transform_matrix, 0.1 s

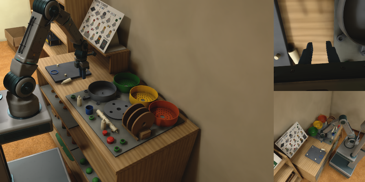R 442 214 89, 4 1 -100, 17 -99 0, 30. Camera 22 -1099 942, 45 69 -57, 87 -48 11
matrix: 0.985 0.168 0.035 0.442 0.168 -0.986 0.006 0.214 0.036 0.000 -0.999 0.089; gripper: 0.030

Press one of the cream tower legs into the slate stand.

matrix: 0.969 0.185 0.164 0.407 0.182 -0.983 0.033 0.236 0.167 -0.002 -0.986 0.079; gripper: 0.037
